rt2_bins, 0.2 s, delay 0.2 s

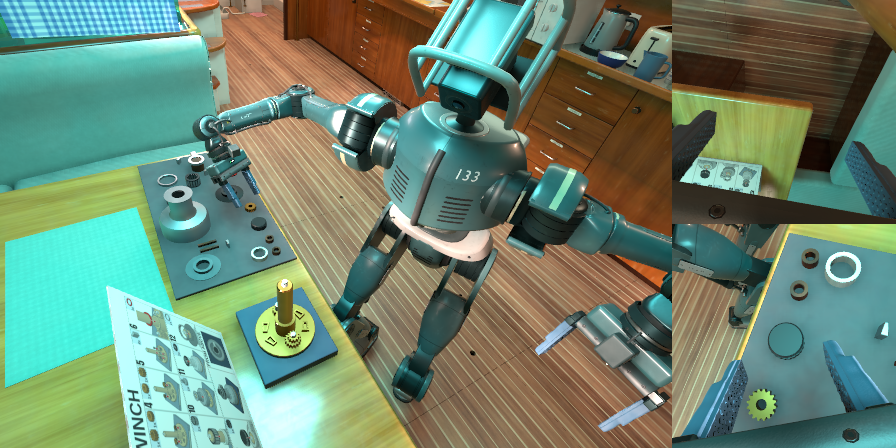R 219 -466 99, -4 58 -82, 100 9 2, 65. L 317 358 253, 29 -18 -94, 50 86 -1, 110. Base. Camera 751 174 772, -62 -39 -68, -60 80 9

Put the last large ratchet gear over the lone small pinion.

0 125 123 119 129 127 137 103 128 128 128 128 128 128 0 128 128 128
